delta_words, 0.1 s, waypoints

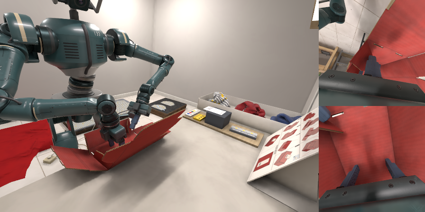R -149 407 518, 12 99 13, 75 0 -67, 76. L -108 377 653, -27 77 -58, 90 0 -43, 0. Base. Camera 1223, 3 37 93, 100 -7 0

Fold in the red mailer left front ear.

R left 2 down 11 tipaway 0 open 1 L right 40 up 3 away 20 ccw 4 B500501500
